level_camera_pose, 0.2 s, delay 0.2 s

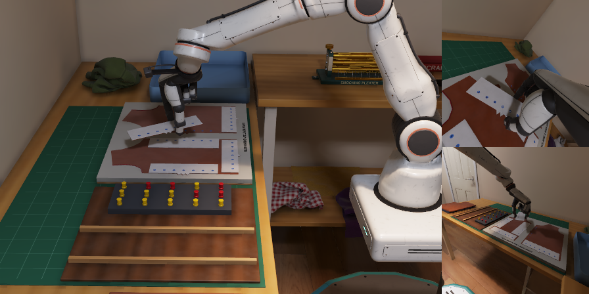R -120 686 1488, 3 100 2, -36 0 93, 35, tips 22 27 177, 21 104 178, 9 64 89, -14 61 79, -31 60 72. Base. Camera 785, 0 46 89, 100 -1 0
R470671622503600502464500593035t500500500i500500500m500500500r500500500l500500500 B500500500

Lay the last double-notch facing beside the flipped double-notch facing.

R479674645506600502490498599020t501510499i501490499l501500500
